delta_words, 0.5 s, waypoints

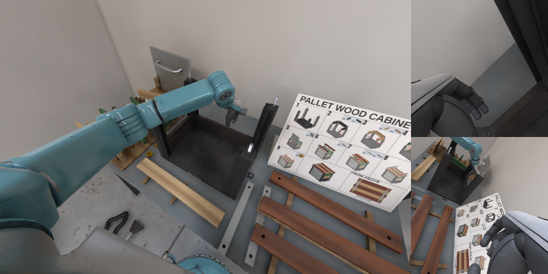R 573 223 33, 0 100 0, -49 0 87, 19, tips 17 23 106, 17 71 107, 6 44 74. L 104 439 468, -4 100 -7, -53 -8 -84, 21, tips 15 -29 124, 23 -65 126, 7 -65 125. Base. Head 20 49. Camera 562, 0 75 66, 100 0 0

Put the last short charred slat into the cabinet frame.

R right 0 open 1t500500500i500500500m500500500 L left 13 up 34 tipaway 1 tipleft 1 open 4t500502500i500498500m500498500 B500500500 E499500
